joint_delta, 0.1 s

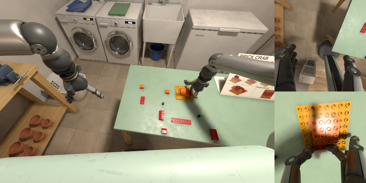R joints 81 53 -109 76 -63 1 125, 547 -425 847, 1 0 -100, 98 -19 1, 25, tips 0 -22 143, 23 87 141, 0 21 146, -23 79 145. L joints 123 50 -122 129 -72 12 -105, 421 242 1060, 0 0 -100, 0 -100 0, 126, tips 0 76 145, 23 -74 147, 0 -74 147, -23 -74 147. Torso joints 813. Base. Camera 126 -4 1527, 56 -2 -83, -4 -100 0

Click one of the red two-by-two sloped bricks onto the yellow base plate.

R495495499492504502498485t500524490i500502498m500464481r500500500 L499499500498500500499500 B500500500
